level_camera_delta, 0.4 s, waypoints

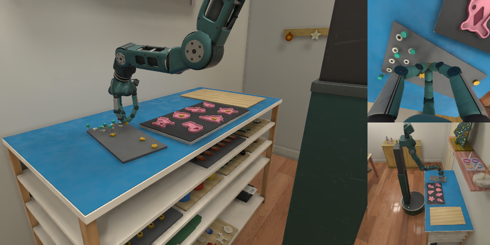R -222 272 794, 0 100 0, 63 0 -77, 5, tips 0 -12 152, 9 5 153, -9 5 153. Base. Camera 1115, 0 34 94, 100 1 0

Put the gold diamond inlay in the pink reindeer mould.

R548494523499552500495t500505498i491495495m509495495 B500500500
